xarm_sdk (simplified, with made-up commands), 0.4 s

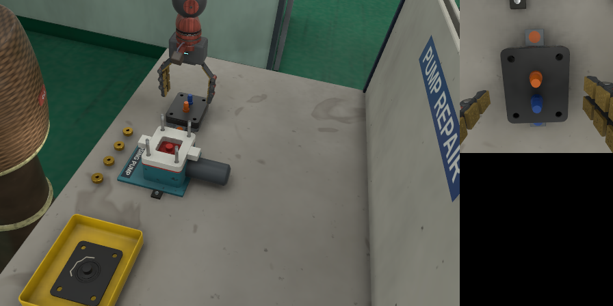R 583 22 83, 0 0 -100, -94 35 0, 116. Camera 524 -852 737, 16 69 -71, 99 -13 10
arm.set_servo_cartesian([583.1, 21.5, 82.8, 180.0, 0.0, -110.6])
arm.set_gripper_position(748)

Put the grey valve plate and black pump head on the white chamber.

arm.set_servo_cartesian([583.3, 21.0, 48.8, 180.0, 0.0, -110.6])
